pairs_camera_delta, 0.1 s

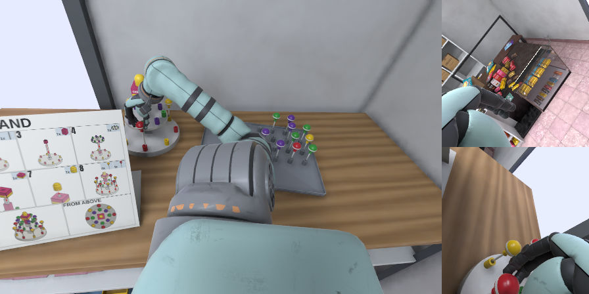R -243 -69 657, -6 72 69, -91 -33 26, 20, tips 12 22 104, 20 55 106, 5 55 105. L -412 287 -194, -9 72 69, 99 13 0, 81, tips 13 10 103, 18 -89 104, 3 -90 105. Base. Head -85 44. Camera 563, 9 -72 -69

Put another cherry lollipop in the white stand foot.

R: position x=+0 y=-1 z=+0 rotation rx=+0.0 ry=-0.3 rz=+0.3 grip=-15 thumb thumb_x=+1 thumb_y=+11 thumb_z=-3 index index_x=-1 index_y=-5 index_z=-2 middle middle_x=+0 middle_y=-6 middle_z=-2 | L: position x=+0 y=+0 z=+0 | base forward=+0 left=+0 turn_left=+0.0
